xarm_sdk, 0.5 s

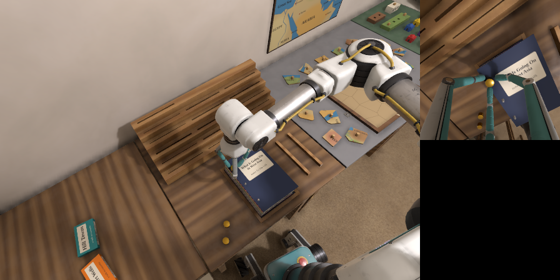R 454 106 840, 0 0 -100, -80 -60 0, 27, tips 0 -20 199, 17 10 200, -17 10 199. Base. Camera 125 276 1607, 52 -15 -84, -41 -91 -9
arm.set_servo_cartesian([454.5, 106.2, 839.5, -179.8, -0.1, -53.1])
arm.set_gripper_position(133)
arm.move_thumb(0.0, -20.3, 199.2)
arm.move_index(17.2, 10.3, 199.5)
arm.move_middle(-17.5, 9.8, 199.4)
base.move(0.0, 0.0, 0.0)

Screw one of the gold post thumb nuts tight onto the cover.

arm.set_servo_cartesian([453.9, 106.0, 839.6, -179.9, 0.0, -9.4])
arm.set_gripper_position(83)
arm.move_thumb(0.0, -17.2, 199.2)
arm.move_index(11.7, 6.3, 199.5)
arm.move_middle(-11.9, 7.1, 199.4)
